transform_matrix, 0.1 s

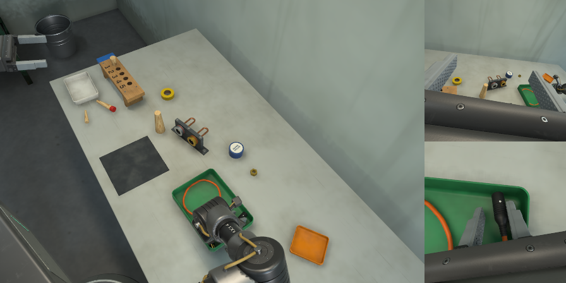R 611 -220 29, 65 -6 -75, 8 -99 15, 34. L 454 437 447, 86 -50 -14, -50 -87 5, 110. Base. Camera 208 -436 1087, 44 38 -81, 68 -74 2
right matrix: 0.754 0.076 0.653 0.611 0.154 -0.986 -0.063 -0.220 0.639 0.148 -0.755 0.029; gripper: 0.034
left matrix: 0.145 -0.497 0.856 0.454 -0.026 -0.866 -0.499 0.437 0.989 0.050 -0.139 0.447; gripper: 0.110
base: 0.000 0.000 0.000

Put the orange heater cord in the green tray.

right matrix: 0.752 0.075 0.654 0.622 0.161 -0.984 -0.072 -0.222 0.639 0.160 -0.753 0.042; gripper: 0.035
left matrix: 0.146 -0.497 0.855 0.455 -0.026 -0.866 -0.499 0.438 0.989 0.051 -0.139 0.446
